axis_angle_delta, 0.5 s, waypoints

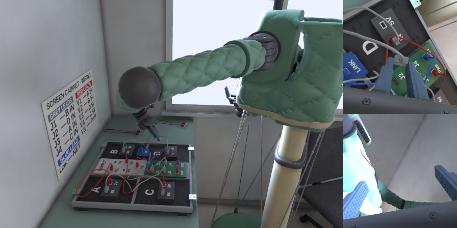R 244 -188 1178, 20 47 86, 98 -15 -14, 110. L 490 337 1038, -38 -32 -87, -90 36 25, 21. Base. Camera -108 1272 1664, 44 -80 -41, -88 -48 1

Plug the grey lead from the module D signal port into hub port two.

right position: 0.0 0.0 0.0; rotation: 0.91 -0.41 -0.05 0.1
left position: -0.9 6.0 -1.1; rotation: -0.43 -0.05 -0.90 38.4; gripper: 0.0
